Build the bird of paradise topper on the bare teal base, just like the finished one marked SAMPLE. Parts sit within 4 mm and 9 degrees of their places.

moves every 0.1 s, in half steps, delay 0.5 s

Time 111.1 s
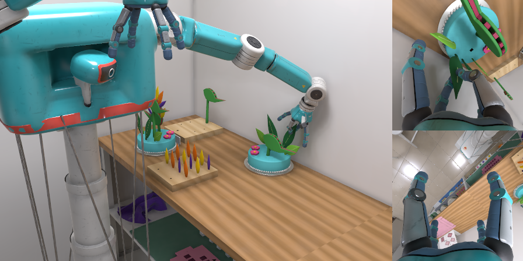C521 R478537442501600500583499556126t500427623i572500623m500572623r428500623e415516425 L597650613477590536416500445000t500504623i576500622m500493623r424500622e544568592

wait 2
L499498502t500486491m500522485
L499500502t500495498m500508496
Lt500501500m500499500
Lt500502500m500498500
Lt500503499m500497499
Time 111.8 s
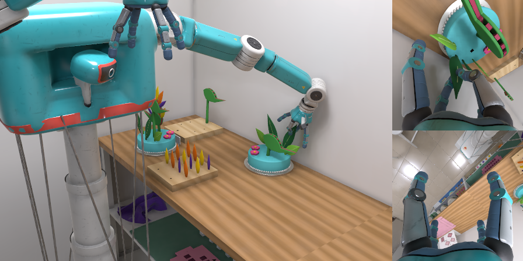C521 R478537442501600500583499556126t500427623i572500623m500572623r428500623e415516425 L596650613477590536416500445000t500504623i576500622m500493623r424500622e544569591

L499494502t500504499m500496499
L499472502t500512500i510500495m500489500r490500495
L499450502i512500493m500491501r488500493
L499440502i511500493r489500493
L497440501t500502500i509500493r490500492
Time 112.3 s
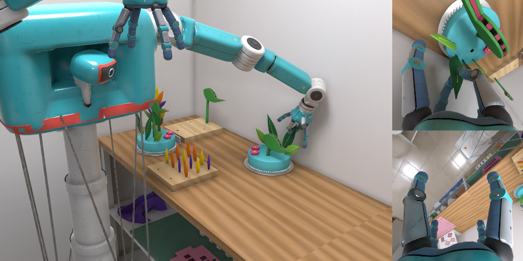C521 R477537442501600500583499556126t500427623i572500623m500572623r428500623e415516425 L596650613477590536416500445002t500507623i576500622m500491623r424500622e544569591

L496442500i510500493r489500492
L484450497
L454478490500500500500i505500496r494500495
L424508483502500501500i502500498r497500497
L404524478504500502500
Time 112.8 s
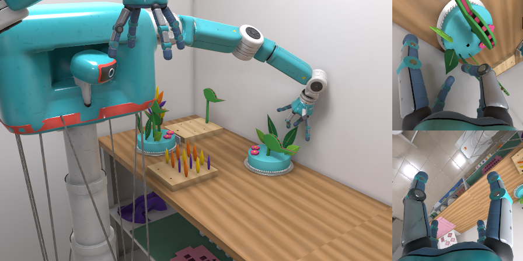C521 R477537442501600500583499556126t500427623i572500623m500572623r428500623e415516425 L596641613477590536416500445023t500519623i587500616m500482623r414500617e544561596

L396528477504500502500
L394530476503500503500
L395530474503500503500
L395530474503500503500
L393530475
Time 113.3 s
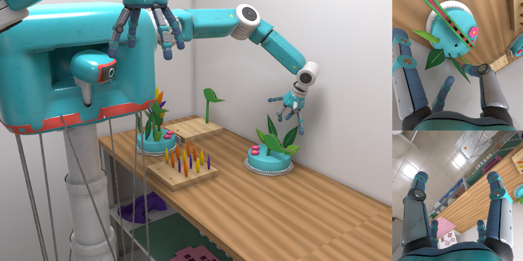C521 R477537442501600500583499556126t500427623i572500623m500572623r428500623e415516425 L584636610477590537416501446024t500518623i595500609m500481623r405500609e542545604

L395528474503500503500
L395528474
L395530474503500503500
L394530476503498503500
L396530477504498502500
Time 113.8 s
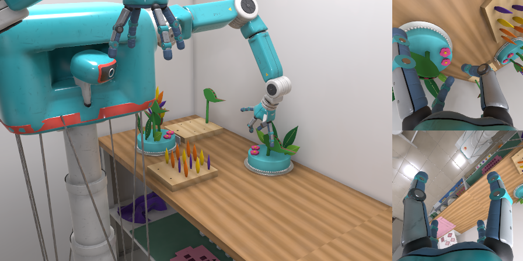C521 R478537442501600500583499556126t500427623i572500623m500572623r428500623e415516425 L555644604474588540416500446024t500518623i596500609m500481623r404500609e540536606

L403532478504500502500
L429538483
L462542492
L486528498
L496508500
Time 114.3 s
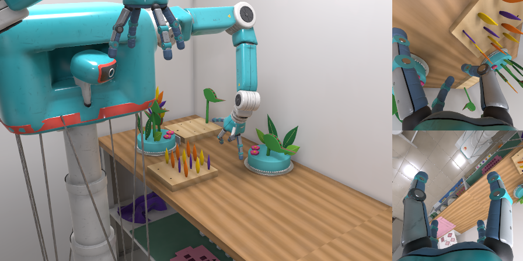C521 R478537442501600500583499556126t500427623i572500623m500572623r428500623e415516425 L527653597472586542416499445024t500518623i596500608m500481623r404500608e538543609

hold
hold
hold
hold
hold
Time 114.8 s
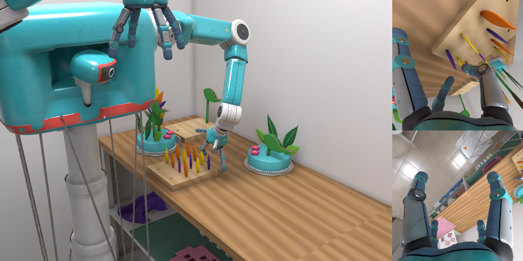C521 R478537442501600500583499556126t500427623i572500623m500572623r428500623e415516425 L514662594471586543416499445024t500518623i596500608m500481623r404500608e535557612

hold
L499514502t500495500m500505500
L499530506
L498532505499500502500t500495500m500505500
L498522504t500495500m500506500
L499512502t500495500m500505500
Lt500495500m500506500
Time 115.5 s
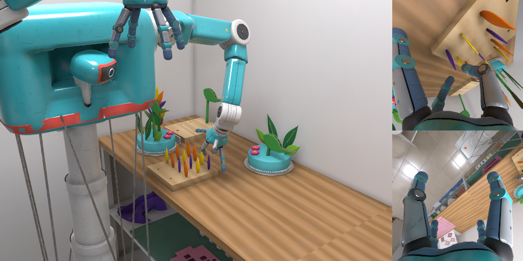C521 R477537442501600500583499556126t500427623i572500623m500572623r428500623e415516425 L514662594471586543416499445023t500518623i596500608m500481623r404500608e535557612

Lt500495500m500506500
Lt500495500m500506499
Lt500495500m500506499
Lt500496498m500507496
Lt500491493i497500503m500516489r503500503
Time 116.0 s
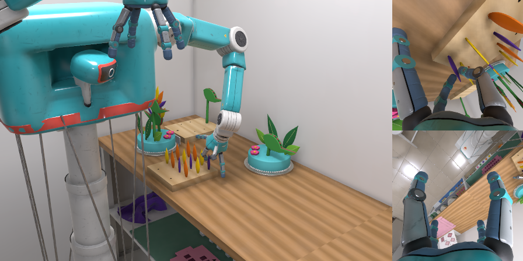C521 R477537442501600500583499556126t500427623i572500623m500572623r428500623e415516425 L513669595471586543416499445008t500510623i596500608m500489624r404500608e533563612

L500496500t500485489i495500504m500524482r505500504
L500484500t500484488i495500504m500524482r505500504
L500468500t500484489i495500504m500523484r505500504
L499458502i495500504r505500504
L499458502i494500504r506500504
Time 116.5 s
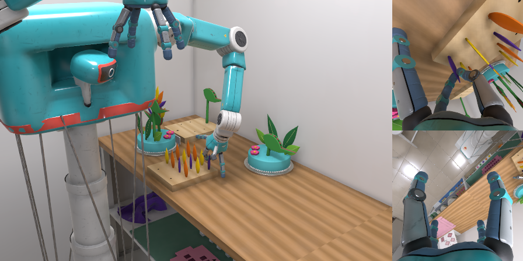C521 R477537442501600500583499556126t500427623i572500623m500572623r428500623e415516425 L513669595471586543416499445000t500506624i596500609m500493624r404500609e533563612

L499472502i494500504r506500504
Li494500504r506500504
Li494500503r506500503
L500498500i494500503r506500503
Li495500503r506500503
